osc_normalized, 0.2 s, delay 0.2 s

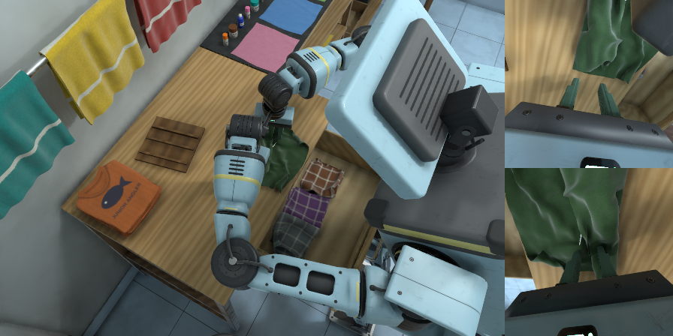R 539 -105 826, 0 0 -100, 95 31 -1, 31. L 530 69 873, 1 0 -100, -99 -14 -1, 36. Base. Camera 263 494 1811, 24 -41 -88, -87 -48 -2

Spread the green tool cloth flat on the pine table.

[0.002, 0.001, -0.010, 0.001, -0.004, 0.000, 0.49, 0.000, 0.000, 0.000, 0.000, 0.000, 0.000, 0.35, 0.000, 0.000, 0.000]
